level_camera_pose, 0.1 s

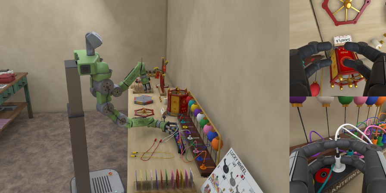R 256 945 1820, 85 1 -52, -52 0 -85, 0, tips 17 -6 129, 18 3 129, -18 11 128, -18 -11 128. L 31 787 2287, 27 96 12, 2 -13 99, 21, tips 19 18 131, 18 -18 131, -18 -19 131, -18 19 131. Base. Camera 1019, 0 34 94, 100 0 0
R564736705585501448448500415000t500500500i500500500m500500500r500500500 L508697822527596512502487599021t500500500i500500500m500500500r500500500 B500500500

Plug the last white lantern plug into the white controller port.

R564737705585500448448500415000t501521483i500470471m500468474r500531474
